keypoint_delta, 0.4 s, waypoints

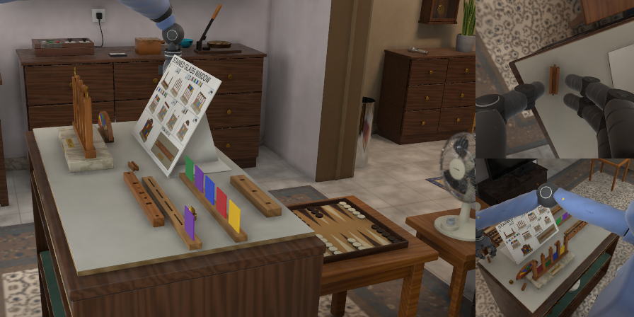R -213 544 2035, 0 100 -2, 1 -2 -100, 27, tips 0 -26 177, 15 24 178, -15 24 178. Base. Camera 610, 1 34 94, 100 -4 0

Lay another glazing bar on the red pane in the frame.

R503532500498500503498501503i500500500m500500500 B500500500
